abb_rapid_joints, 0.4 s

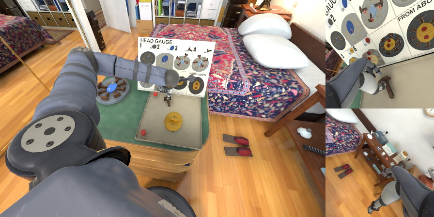R joints 113 43 -93 108 -106 103 -84, 540 -212 294, -1 0 -100, 80 -60 0, 96, tips 15 -12 123, 21 106 124, 4 106 125, -13 107 122, -28 104 102. L joints 84 62 -102 110 45 -83 107, 528 364 41, 0 0 -100, -64 -77 0, 10, tips 15 -29 124, 15 -65 126, 7 -44 74, -10 -40 66, -21 -39 60. Torso joints 596. Base. Camera 109 49 552, 49 41 -77, 64 -77 0
T_ROB_R: MoveAbsJ [113.4,42.6,-93.3,107.9,-106.5,103.3,-83.5], vmax, fine, tool0;
T_ROB_R: g_MoveTo 96.0;
T_ROB_R: Set_thumb [14.9,-12.0,123.1];
T_ROB_R: Set_index [21.1,105.7,124.2];
T_ROB_R: Set_middle [3.9,106.3,125.3];
T_ROB_R: Set_ring [-12.5,106.7,121.6];
T_ROB_R: Set_little [-28.2,104.4,102.2];
T_ROB_L: MoveAbsJ [83.6,61.9,-102.0,109.8,44.6,-83.5,107.1], vmax, fine, tool0;
T_ROB_L: g_MoveTo 10.4;
T_ROB_L: Set_thumb [15.2,-28.7,124.3];
T_ROB_L: Set_index [15.5,-64.6,125.8];
T_ROB_L: Set_middle [6.7,-43.7,73.9];
T_ROB_L: Set_ring [-9.7,-40.0,66.0];
T_ROB_L: Set_little [-21.2,-38.7,59.8];
Set_torso [595.6];
Set_base [0.0,0.0,0.0];

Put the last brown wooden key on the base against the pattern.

T_ROB_L: MoveAbsJ [82.5,61.6,-102.2,109.2,43.6,-82.5,107.6], vmax, fine, tool0;
T_ROB_L: Set_thumb [15.1,-28.8,124.4];
T_ROB_L: Set_index [15.4,-64.4,125.8];
T_ROB_L: Set_middle [6.6,-43.7,74.0];
T_ROB_L: Set_ring [-9.7,-40.4,65.3];
T_ROB_L: Set_little [-21.0,-39.2,59.3];
